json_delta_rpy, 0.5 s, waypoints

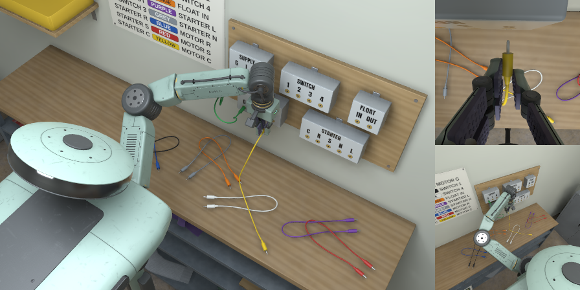R 716 -131 257, 17 0 -99, 1 -100 0, 11. Base. Camera -202 -593 1410, 52 37 -77, 56 -83 -1

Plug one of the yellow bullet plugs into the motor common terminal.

{"arm": {"position": {"x": 5.5, "y": -0.5, "z": 0.1}, "grip": 0.00}, "base": {"forward": 0.2, "left": 0.0, "turn_left": 0.0}}
